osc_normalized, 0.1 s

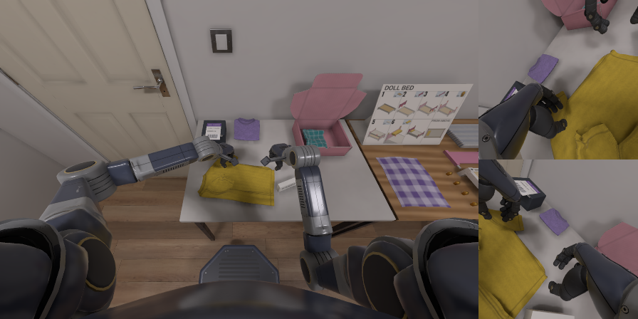R 483 -153 893, 0 0 -100, 99 16 0, 33, tips 15 23 124, 23 71 125, 7 71 125, -10 40 66, -21 39 59. L 517 56 845, -5 3 -100, -89 46 6, 21, tips 15 -29 124, 21 -65 125, 4 -65 125, -13 -65 122, -27 -67 109. Base. Head 0 56. Camera 104 0 1487, 56 0 -83, 0 -100 0

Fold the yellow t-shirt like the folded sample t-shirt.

[0.000, 0.000, 0.000, 0.000, 0.000, 0.000, 0.32, 0.000, 0.000, 0.000, 0.000, 0.000, 0.000, 0.000, 0.000, 0.000, 0.000, 0.000, 0.000, 0.000, 0.000, 0.000, 0.044, 0.014, 0.026, -0.015, -0.024, -0.049, 0.41, 0.000, 0.009, 0.000, 0.000, -0.009, 0.006, 0.000, -0.009, 0.000, 0.000, -0.009, 0.000, 0.000, -0.009, 0.000, 0.000, 0.000, 0.000, 0.000, 0.000]
